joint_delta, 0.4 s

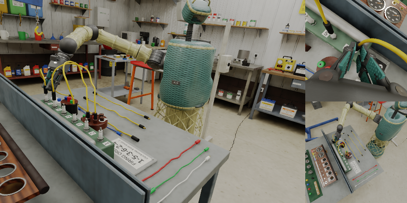R joints 129 62 49 101 -95 -52 38, 848 -443 159, 58 3 -82, 4 -100 0, 13. Torso joints 532. Base. Camera 1486 367 467, -87 -36 -34, -41 91 11

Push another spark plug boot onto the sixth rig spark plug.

R486489493488517500491487 T499 B500500500
